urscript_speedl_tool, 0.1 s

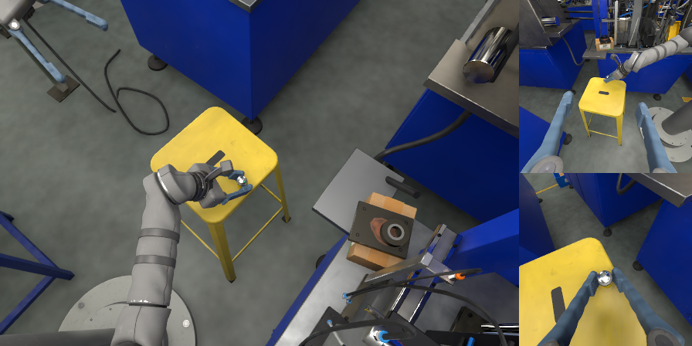R -45 867 331, 57 75 34, 50 1 -86, 27. L -363 575 507, 74 55 -38, -56 20 -81, 124. Camera 1541, 0 92 38, 100 0 0

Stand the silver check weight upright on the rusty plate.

speedl(in_tool([0.027, 0.005, -0.029, 0.00, 0.00, 0.00]), a=5) # right
rq_move(255) # right
speedl(in_tool([0.000, 0.000, 0.000, 0.00, 0.00, 0.00]), a=5) # left
rq_move(0) # left
